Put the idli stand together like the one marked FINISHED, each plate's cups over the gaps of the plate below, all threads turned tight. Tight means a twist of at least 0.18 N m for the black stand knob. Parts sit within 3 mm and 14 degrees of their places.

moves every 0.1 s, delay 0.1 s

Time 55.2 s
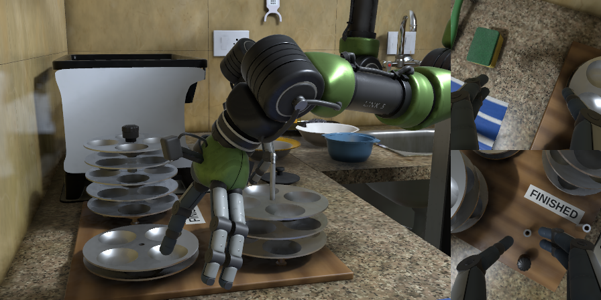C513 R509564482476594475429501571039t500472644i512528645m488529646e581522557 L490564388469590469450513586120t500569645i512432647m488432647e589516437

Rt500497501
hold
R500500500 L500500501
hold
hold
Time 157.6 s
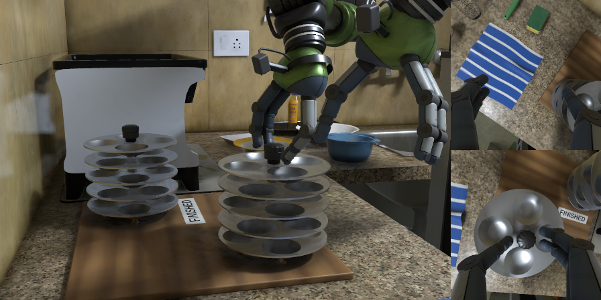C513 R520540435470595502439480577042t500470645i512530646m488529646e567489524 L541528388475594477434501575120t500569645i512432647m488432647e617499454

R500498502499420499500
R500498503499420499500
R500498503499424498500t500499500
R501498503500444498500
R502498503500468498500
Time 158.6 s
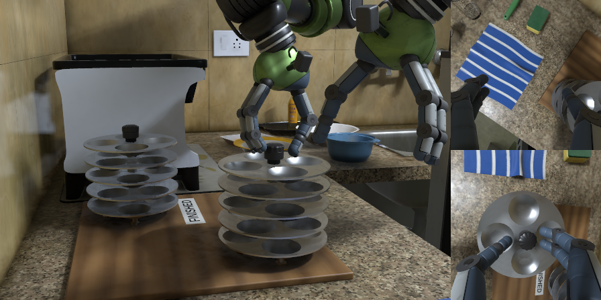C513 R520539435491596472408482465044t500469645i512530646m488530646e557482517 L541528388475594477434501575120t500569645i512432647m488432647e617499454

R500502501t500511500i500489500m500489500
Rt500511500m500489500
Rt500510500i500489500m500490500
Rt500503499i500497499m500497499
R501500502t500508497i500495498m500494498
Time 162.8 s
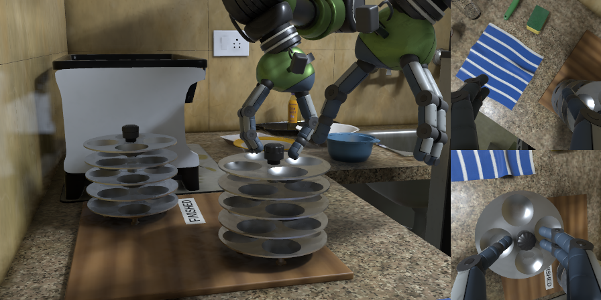C513 R519539435487595473405481477043t500469645i512529647m488530646e558483518 L541528388475594477434501575120t500569645i512432647m488432647e617499454

hold
hold
hold
R501501501t500504500i500496500m500496500
R501502501t500512500i500488500m500488500
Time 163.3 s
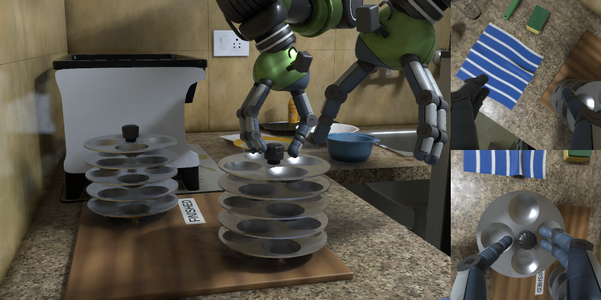C513 R520539435491596472408482466043t500469645i512529647m488530646e557482517 L541528388475594477434501575120t500569645i512432647m488432647e617499454

Rt500512500i500488500
Rt500502500i500499500m500499500
Rt500508497i500494498m500494498
Rt500518492i500486495m500486495
R500500501t500528486i500477491m500477491
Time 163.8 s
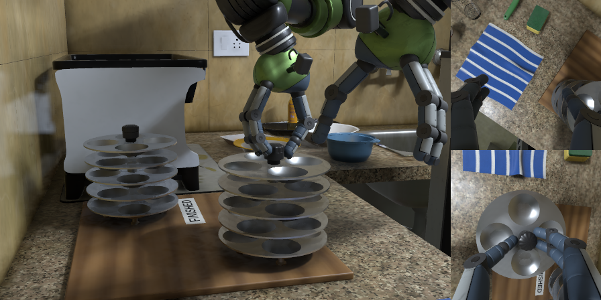C513 R520540435491596472408482466024t500480645i512520646m488521646e557482517 L541528388475594477434501575120t500569645i512432647m488432647e617499454

R500500501t500527487m500477491
R501502502t500526488
R502505503500504500500t500525488
R503508502500524500500t500520492i500484494m500482494
R504510501500547500500
R504510501500566500500t500522490i500482493m500479492
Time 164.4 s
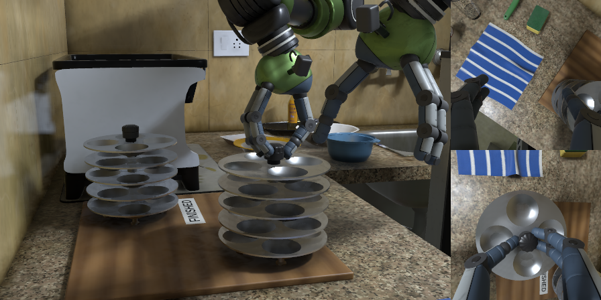C513 R520541435487596473404481478020t500482643i512518645m488520646e558483517 L541528388475594477434501575120t500569645i512432647m488432647e617499454

R503510501500576499500t500524489i500480492m500477491
R502509501500579499500t500524488m500478491
R502509501499580499500
R501508501499581499500
R501508502499581499500
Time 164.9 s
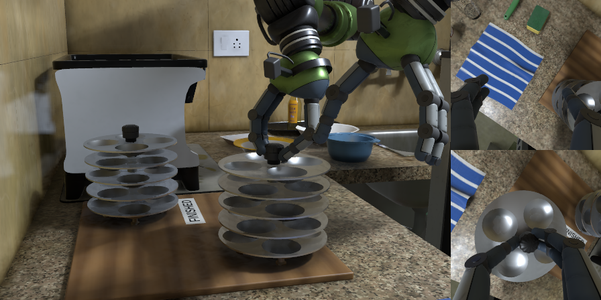C513 R519541434470595498431480569018t500484643i512517645m488520646e565488523 L541528388475594477434501575120t500569645i512432647m488432647e617499454

R500508502498581499500
R500508503498576499500
R501508503498556500500
R502508503499533500500
hold
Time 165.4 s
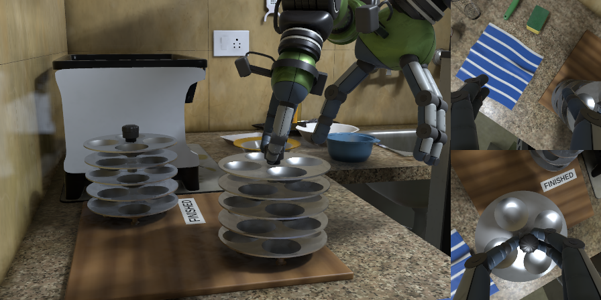C513 R518541434481596522518481597018t500484643i512517645m488520646e568486518 L541528388475594477434501575120t500569645i512432647m488432647e617499454

hold
hold
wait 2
R504503502t500518492i500485495m500483494
R504498500t500506498i500495499m500494499
R504496500t500499500i500501500m500501500
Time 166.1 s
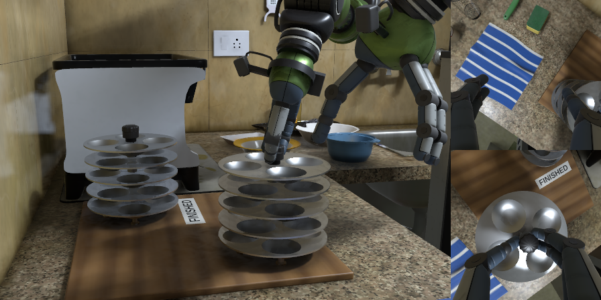C513 R518541434482596523526482595018t500483643i512517645m488520646e568486517 L541528388475594477434501575120t500569645i512432647m488432647e617499454

R504495500500496500500t500498500i500502500m500502500
R504496501500476500500t500497500i500503500m500503500
R504497503500452500500t500497500i500503500m500503500
R503497504500434500500t500491501i500509501m500507500
R503498505499425500500t500490502i500510501m500506500
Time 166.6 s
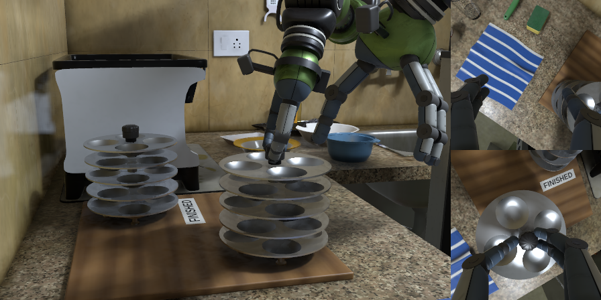C513 R519540434478595520505480598027t500479643i512522645m488524646e568487519 L541528388475594477434501575120t500569645i512432647m488432647e617499454

R502498504499422499500i500508501m500504500
R501499503499420499500i500503500
R500498502499420499500
R500498502499420499500
R500498503499420499500
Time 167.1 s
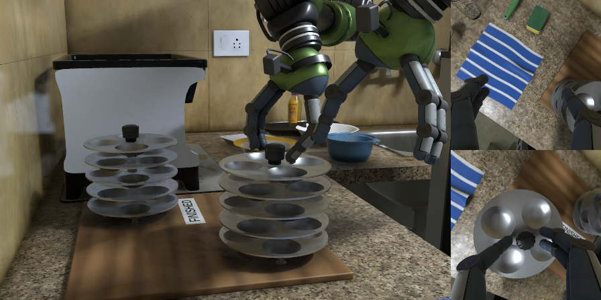C513 R520540435471595492418480553043t500470645i512530646m488530647e565488524 L541528388475594477434501575120t500569645i512432647m488432647e617499454

R500498503499424498500
R501498503500444498500
R502498503500468498500
hold
R501499501
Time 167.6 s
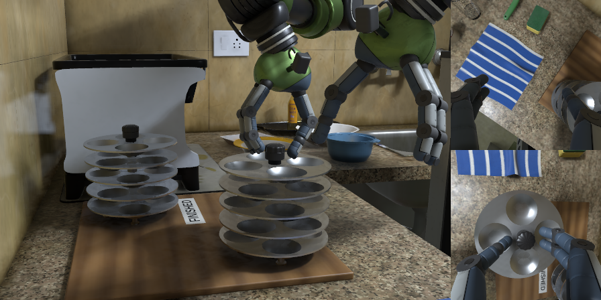C513 R520539435490596472407481469043t500469645i512530646m488530647e557483517 L541528388475594477434501575120t500569645i512432647m488432647e617499454

hold
hold
hold
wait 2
R501500501t500508500i500493500m500492500
R501501501t500511500i500489500m500488500
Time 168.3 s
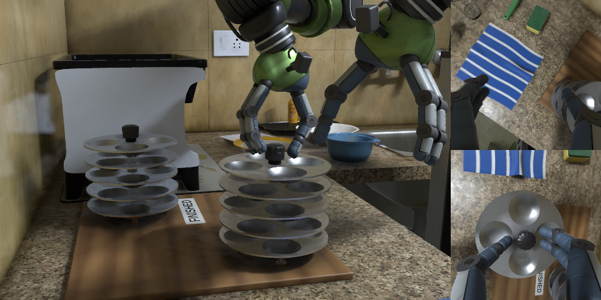C513 R520539435491596472408482465043t500469645i512530646m488530647e557482517 L541528388475594477434501575120t500569645i512432647m488432647e617499454

Rt500511500i500489500m500488500
R501501502t500502499i500499500m500498499
Rt500510496i500494498m500493497
Rt500520491i500487495m500485494
R500500501t500527487i500480492m500479491
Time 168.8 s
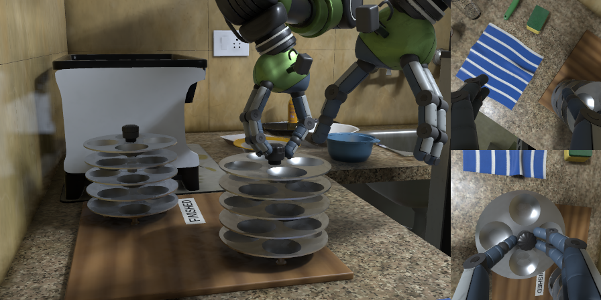C513 R520540435491596472408482465024t500479644i512520646m488520646e557482517 L541528388475594477434501575120t500569645i512432647m488432647e617499454

R500500501t500524488i500483493m500479492
R501502502t500525488i500482493m500478491
R502504502500501500500t500522490i500484494m500480493
R503507503500510500500t500518493i500488496m500484495
R504509502500521500500t500520492i500486495m500482494
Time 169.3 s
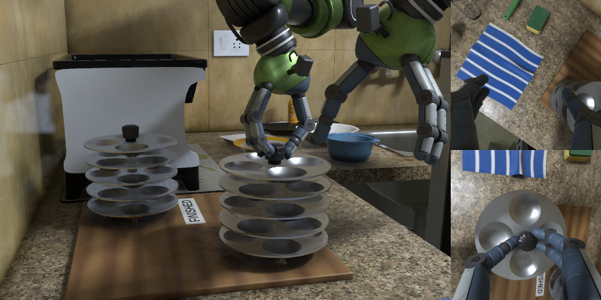C513 R520541435491596472408481466019t500482643i512518645m488519645e557482517 L541528388475594477434501575120t500569645i512432647m488432647e617499454

R504510502500529500500t500523490i500483494m500479492
R503509502500531499500t500523489i500482493m500478491
R503509502500524499500m500477491
Rt500523489m500478492
R502509503501507499500
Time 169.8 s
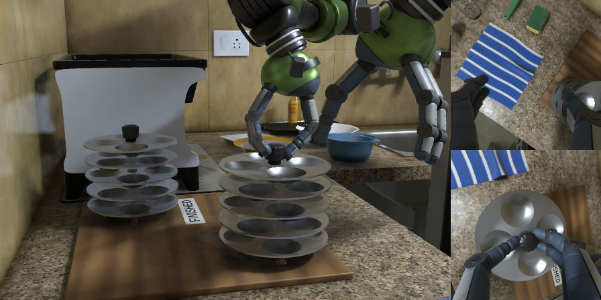C513 R520541435481595476402480498019t500483642i512518645m488520646e560485520 L541528388475594477434501575120t500569645i512432647m488432647e617499454

hold
hold
hold
hold
R502508502501512498500
R502508502500522498500
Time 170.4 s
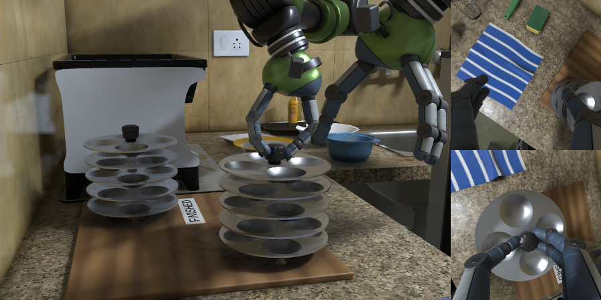C513 R520541435480595477402480502018t500484642i512519645m488520646e561486521 L541528388475594477434501575120t500569645i512432647m488432647e617499454

R502508501500530499500
R502508501500532499500
R502508502501525499500
hold
R501508503
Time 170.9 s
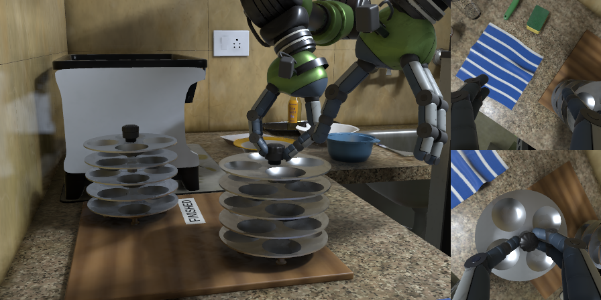C513 R520541435474595484408480533018t500484642i512519645m488520646e563487523 L541528388475594477434501575120t500569645i512432647m488432647e617499454

R501508503
hold
hold
hold
R501508502500512499500
R501508502500523499500
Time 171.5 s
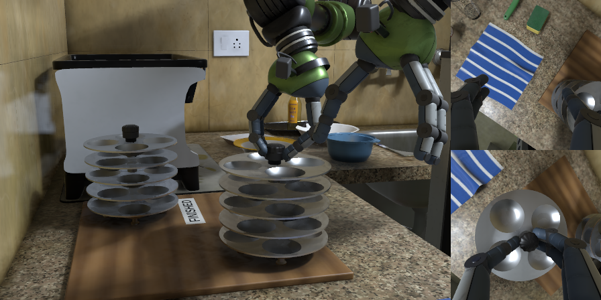C513 R520541435473595486410480538018t500484642i512519645m488520646e564488523 L541528388475594477434501575120t500569645i512432647m488432647e617499454

R501508502500531499500
R501508501500532499500
R501508502500525499500
hold
hold
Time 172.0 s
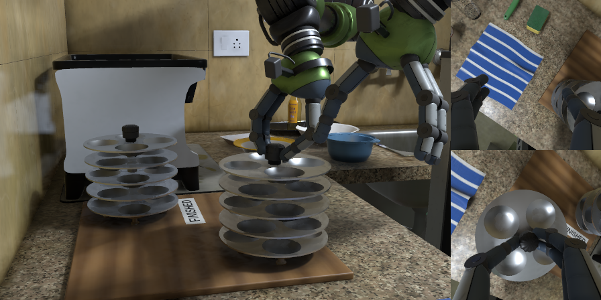C513 R520541434470595495427481565018t500484642i512519645m488520646e566489524 L541528388475594477434501575120t500569645i512432647m488432647e617499454

hold
hold
hold
hold
R501502503500498499500t500511496i500490497m500488496
R500498502500494499500t500501500i500499500m500499500
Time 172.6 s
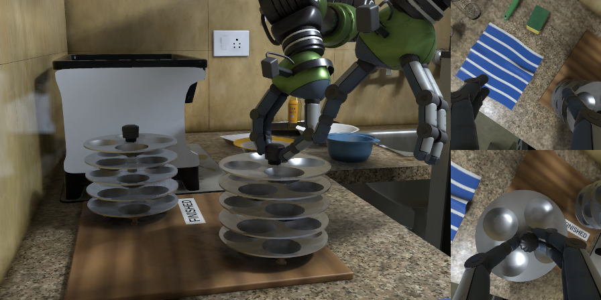C513 R520541434470595496430481569018t500484642i512519645m488520646e566489524 L541528388475594477434501575120t500569645i512432647m488432647e617499454

R500496502t500499500i500501500m500501500
R500495502500497499500t500498500i500502500m500502500
R500493502t500497500i500503500m500503500
R500490501t500491501i500509501m500509500
R501485501500502500500t500481502i500516501m500515500
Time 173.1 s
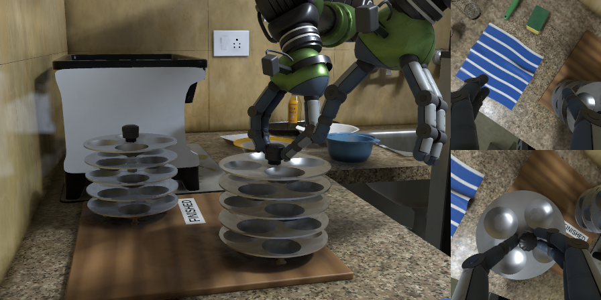C513 R520540434471596495426481565027t500479643i512522645m488524646e566489524 L541528388475594477434501575120t500569645i512432647m488432647e617499454

R502479504500504500500t500482502
R507474516498503499500t500488501
R513471531495500498500
R519473547492495498500
R524475558491491498500
